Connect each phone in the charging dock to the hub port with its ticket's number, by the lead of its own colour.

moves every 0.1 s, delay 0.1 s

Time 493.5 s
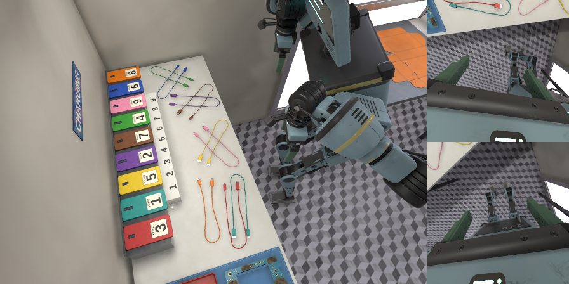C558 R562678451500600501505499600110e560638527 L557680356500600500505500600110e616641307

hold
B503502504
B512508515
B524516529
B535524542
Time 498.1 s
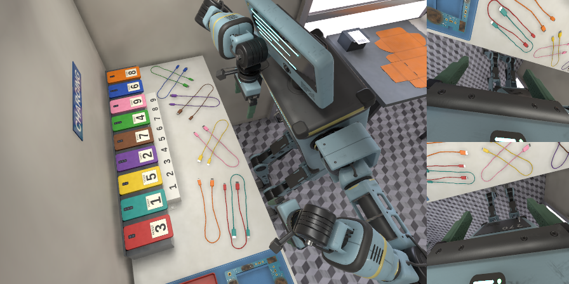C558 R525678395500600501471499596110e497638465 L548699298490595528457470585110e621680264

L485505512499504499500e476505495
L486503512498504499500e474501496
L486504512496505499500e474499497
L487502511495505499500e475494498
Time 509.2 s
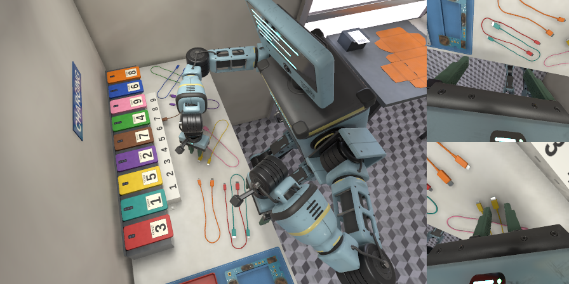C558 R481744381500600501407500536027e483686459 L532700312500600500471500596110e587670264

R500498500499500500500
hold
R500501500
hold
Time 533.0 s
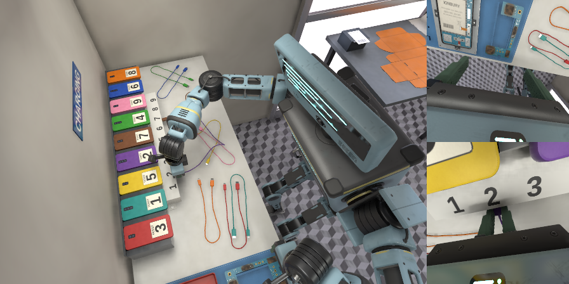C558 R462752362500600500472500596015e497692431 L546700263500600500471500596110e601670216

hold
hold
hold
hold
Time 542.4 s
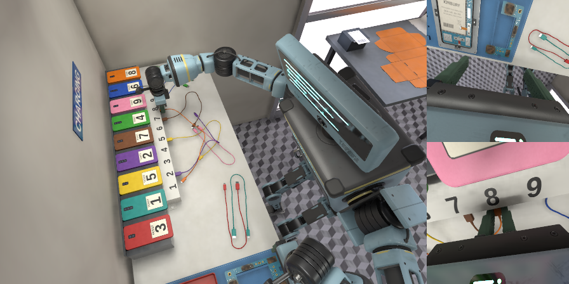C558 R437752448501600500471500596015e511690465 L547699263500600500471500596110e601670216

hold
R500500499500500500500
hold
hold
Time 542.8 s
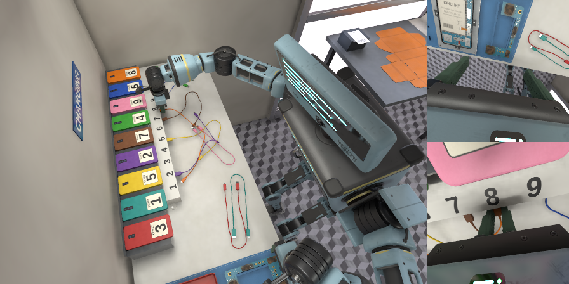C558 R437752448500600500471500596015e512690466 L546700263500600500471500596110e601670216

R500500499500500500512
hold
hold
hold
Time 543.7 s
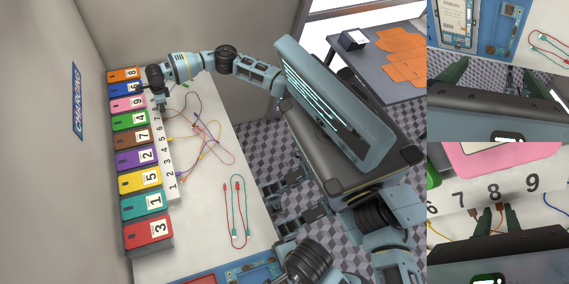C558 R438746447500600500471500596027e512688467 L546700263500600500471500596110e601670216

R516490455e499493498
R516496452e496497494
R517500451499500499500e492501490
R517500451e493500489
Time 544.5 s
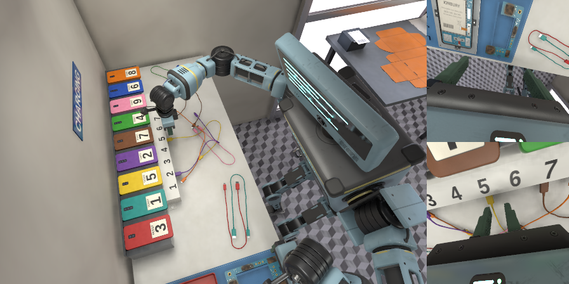C558 R451741407500600500471500596027e508686460 L546700263500600500471500596110e601670216

R516500451e487498475
R516500451500500499500e487497472
R516499451e487499468
R516499451e489500468
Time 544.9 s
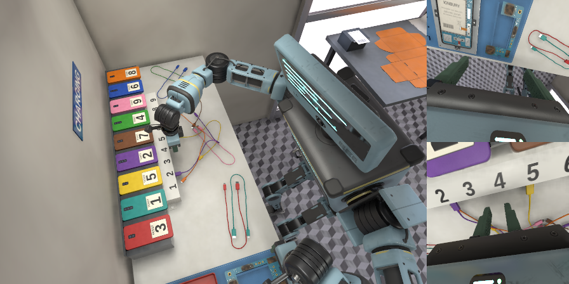C558 R458741386500600500472500596027e502686449 L546700263500600500471500596110e601670216

R516500452e491500468
R516501453e492500466
R513503461
R509507473
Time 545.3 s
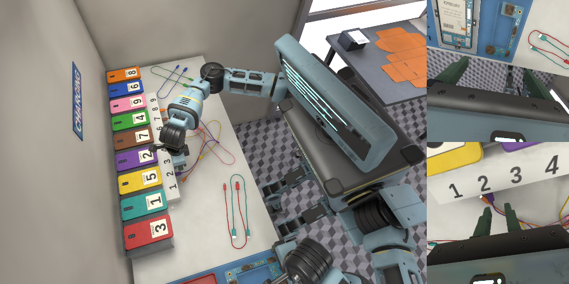C558 R465741364500600500472500596027e498686434 L546699263500600500471500596110e601670216

R505505486
hold
hold
hold
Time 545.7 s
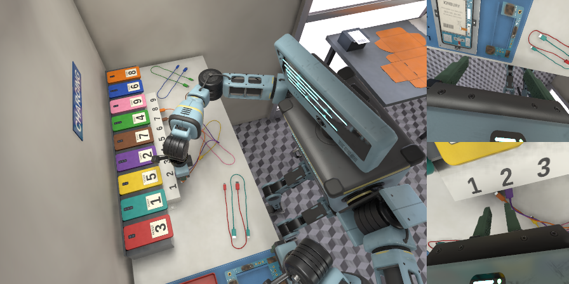C558 R468743356500600500472500596027e497687428 L546700263500600500471500596110e601670216

R499500500500500500473
hold
R500500500
hold
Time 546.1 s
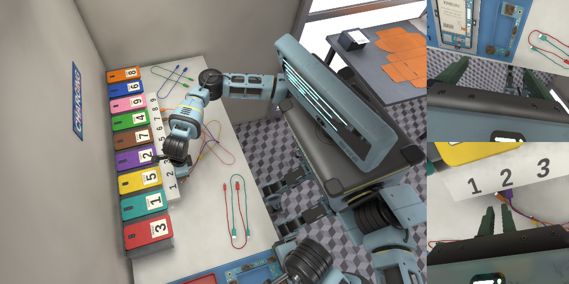C558 R468743356500600500472500596008e497687428 L546700263500600500471500596110e601670216

R500502501
R499512501
R499523502
R499528501
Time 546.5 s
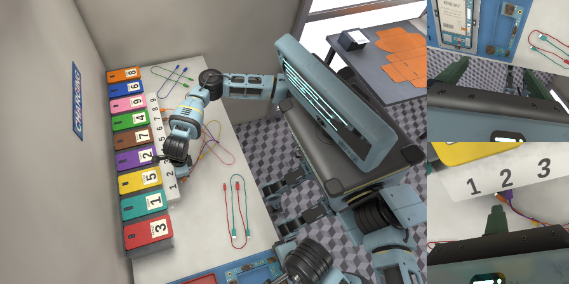C558 R468745357500600500472500596000e497688428 L546700263500600500471500596110e601670216

R499527501
R500520500
R500512500
R500506500
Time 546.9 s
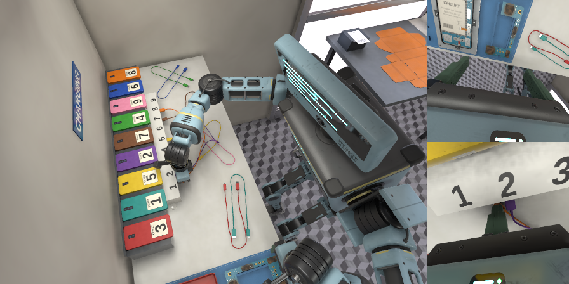C558 R467756357500600500472500596000e497694428 L546700263500600500471500596110e601670216

hold
hold
R507501497
R514501494e499497499
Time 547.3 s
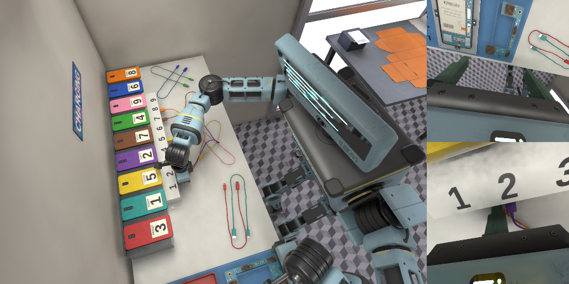C558 R467757357500600500472500596000e497695428 L546700263500600500471500596110e601670216

R517501492
R518501492
R518501493
R516500494500499499500
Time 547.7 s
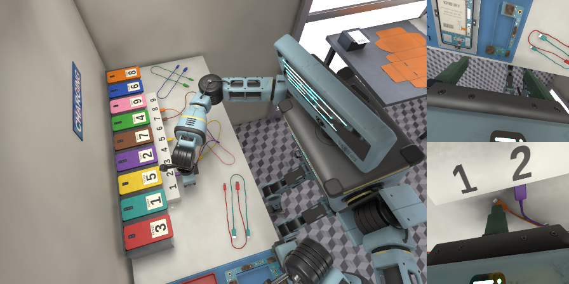C558 R474757354500600500471500596000e497694428 L546700263500600500471500596110e601670216

R509491496500494500500
R502482498500487500500
R497479498500476500500
R495481498500468500500
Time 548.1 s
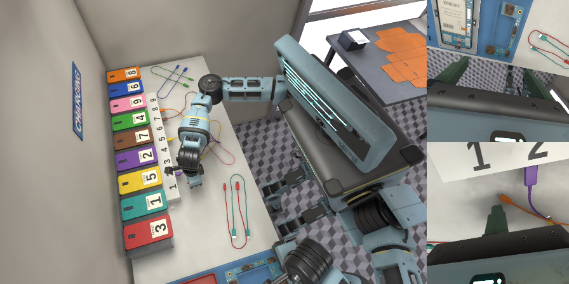C558 R478753352500600500462500593000e497692427 L546700263500600500471500596110e601670216

R495484498500468500500e500489499
R496486499500472500500e500489499
R498492499500483500500
hold
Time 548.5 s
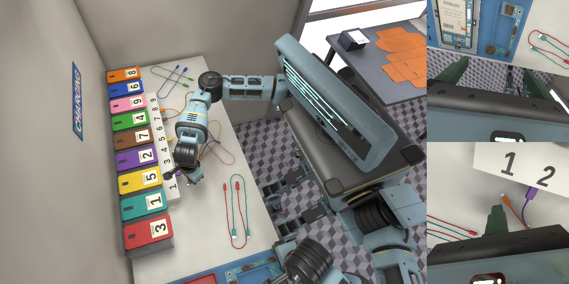C558 R476746352500600500425500566000e496688426 L546700263500600500471500596110e601670216

hold
hold
hold
hold
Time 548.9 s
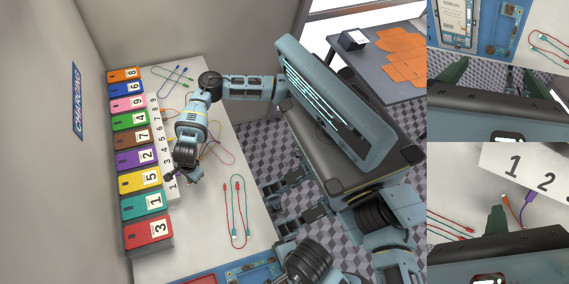C558 R476745351500600500422500562000e496688426 L546700263500600500471500596110e601670216

hold
R496509507500489501523
R493519513500479501500
R494527512500480500500
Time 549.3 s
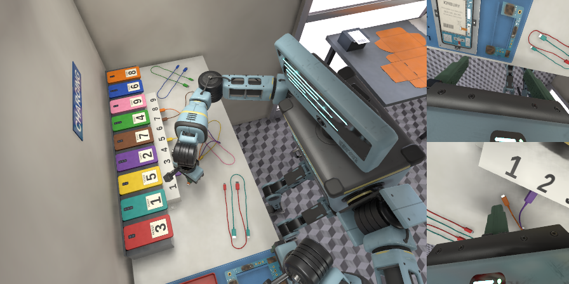C558 R475747352500600500418500557005e497688427 L546700263500600500471500596110e601670216

R496527508500486500500
R498521504500493500500
R499513501
R500506500
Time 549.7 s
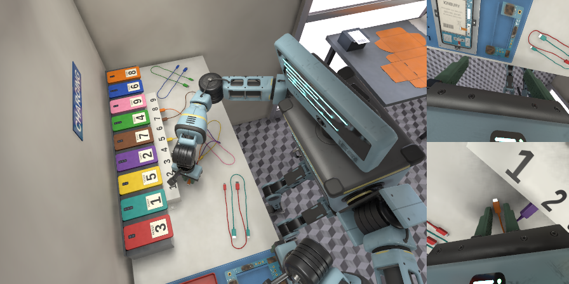C558 R473757356500600500407500537023e497694430 L546700263500600500471500596110e601670216

hold
hold
R500501500500500500477
hold
hold
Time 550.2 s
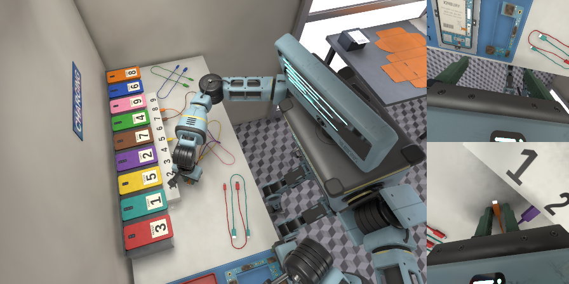C558 R473759356500600500407500537016e497695430 L546700263500600500471500596110e601670216

hold
R501494500
R501482500
R500468502500501500500e499481504
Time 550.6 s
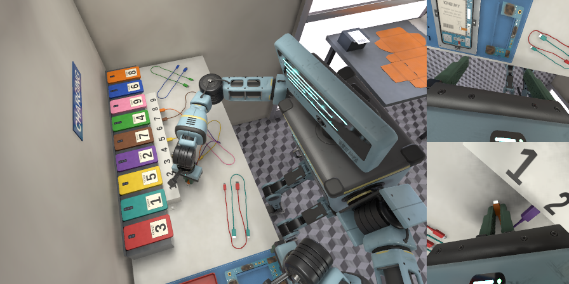C558 R473758357500600500407500537011e497694430 L546700263500600500471500596110e601670216

R499457506500503500500
R498453512500507500500
R497454518500510499500
R494458525500513499500
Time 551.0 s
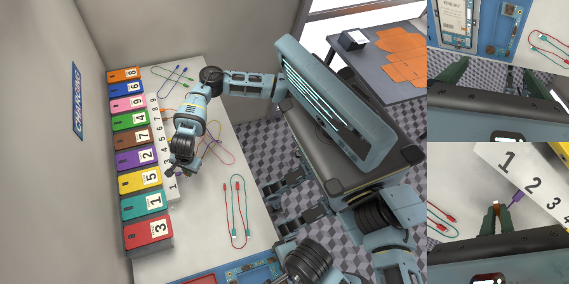C558 R473741359499600500409500542011e497686433 L546700263500600500471500596110e601670216

R491463532500516500500e507482525
R488469537500518500500e508482525
R485474540500519499500
R483479542500519499500
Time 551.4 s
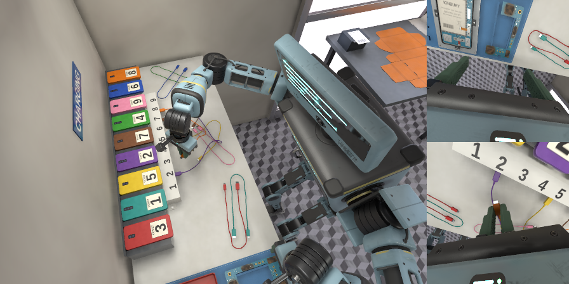C558 R469724373500600499422500562011e500678443 L546700263500600500471500596110e601670216

R483483544501518500500
R483486545501517500500
R483490545500515500500
R483494547500514500500e512498522
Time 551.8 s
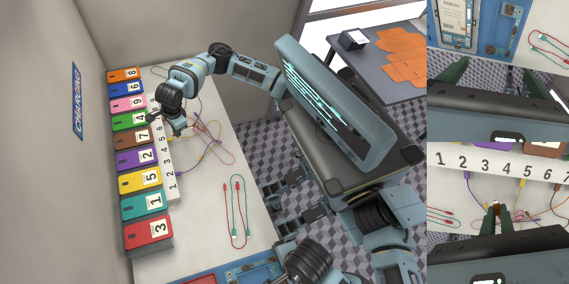C558 R462716392500600500442500581011e505676454 L546700263500600500471500596110e601670216

R483498548500513500500e513498522
R484500547500512500500
R484501547501511500500
R485499542501510501500
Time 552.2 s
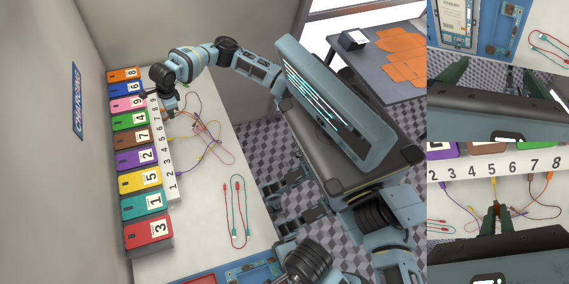C558 R455715413501600499460501592011e511676464 L546700263500600500471500596110e601670216

R489501535500508500500
R493500523500505500500
R497500509
R499500501
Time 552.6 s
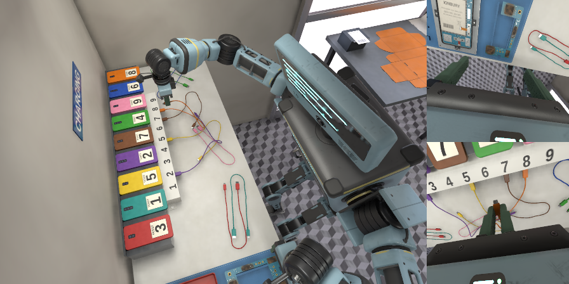C558 R450714429500600499471501596011e514677468 L546700263500600500471500596110e601670216

hold
hold
B500499500
B500496500
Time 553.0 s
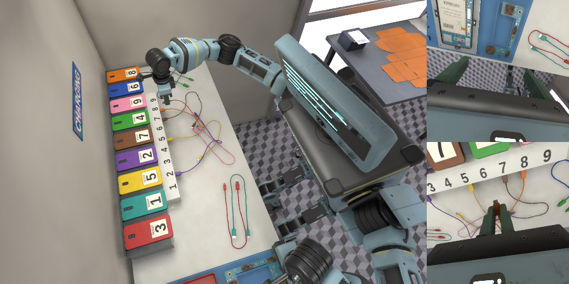C558 R449714429500600500471500596011e514677468 L546700263500600500471500596110e601670216

B500492500
B500488500
B500484500
B500480500
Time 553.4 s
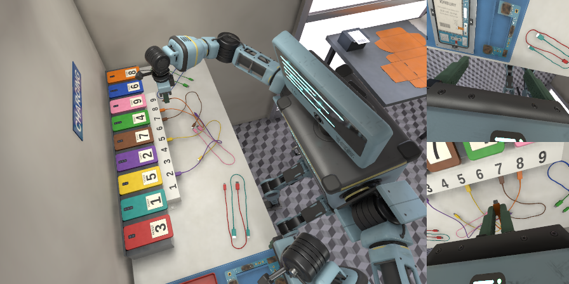C558 R448714433500600500471500596011e513677471 L545700267500600500471500596110e600670219

B500477500
B500473500
B500471500
B500468500
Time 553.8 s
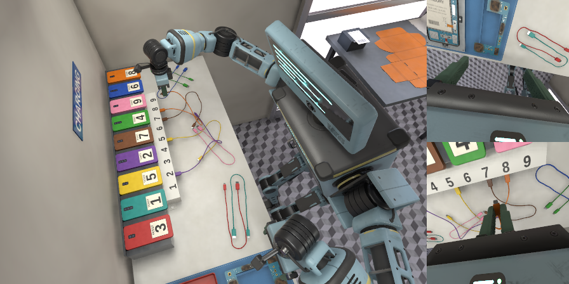C558 R445714443500600500471500596011e510677481 L542700277500600500471500596110e598670229

B500467500
B500465500
B500464500
B500463500
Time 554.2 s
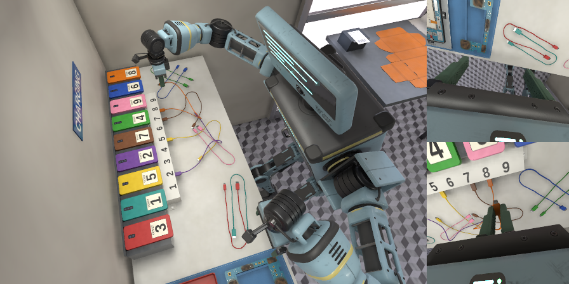C558 R441714457500600500471500596011e506677495 L538700292500600500471500596110e593670243

B500462500
B500463500
B500464500
B500465500
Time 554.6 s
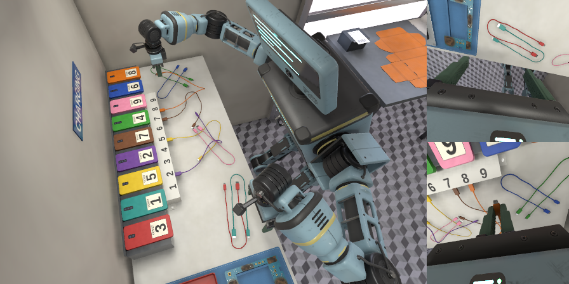C558 R436714474500600500471500596011e501677511 L533700308500600500471500596110e588670259

B500466500
B500468500
B500471500
B500474499
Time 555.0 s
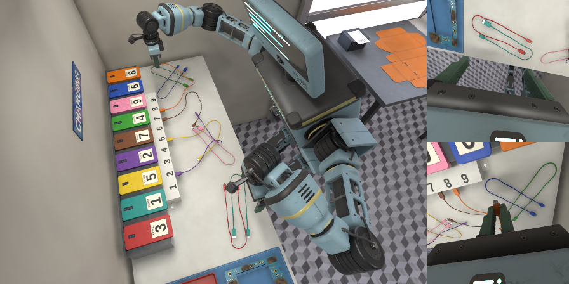C558 R432714488500600500471500596011e496677526 L528700322500600500471500596110e584670274

B500477499
B500480500
B500484501
B500488500
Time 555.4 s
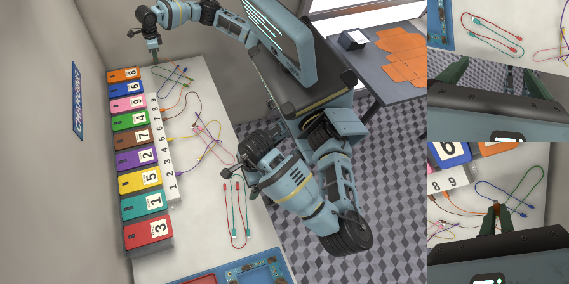C558 R429714497500600500471500596011e493677536 L525700332500600500471500596110e581670284

B500492500
hold
hold
hold
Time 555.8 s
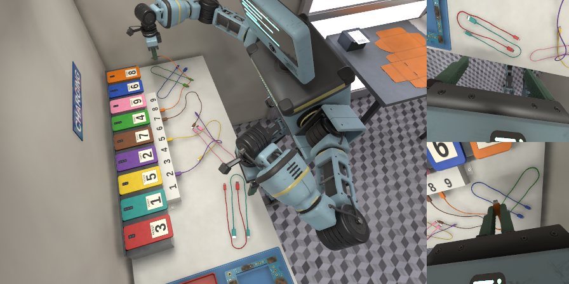C558 R428714500500600500471500596011e492677539 L525700334500600500471500596110e580670287

hold
hold
R499503501
R497514501
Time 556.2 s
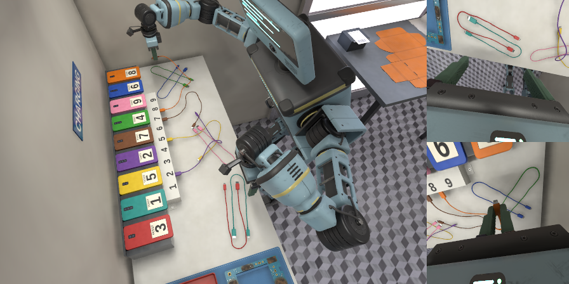C558 R428714500500600500471500596011e492677539 L525700334500600500471500596110e580670287

R492527501
R483537499
R475540495
R471531493
